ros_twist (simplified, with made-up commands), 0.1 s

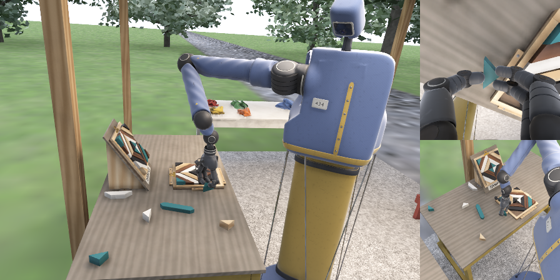R 282 -508 902, 0 0 -100, -46 -89 0, 17, tips 0 -21 158, 15 19 161, -15 17 160. Base. Camera 1479 120 1659, -83 -44 -35, -49 87 6

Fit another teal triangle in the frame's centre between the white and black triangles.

twist: {linear: {x: -0.145, y: -0.132, z: 0.079}, angular: {x: 0.00, y: -0.01, z: 0.38}}
gripper: {position: 0.002}
thumb: {thumb_x: 0.000, thumb_y: 0.010, thumb_z: -0.005}
index: {index_x: 0.000, index_y: -0.010, index_z: -0.007}
middle: {middle_x: 0.000, middle_y: -0.010, middle_z: -0.010}
cmd_vel: {linear: {x: 0.000, y: 0.000}, angular: {z: 0.00}}
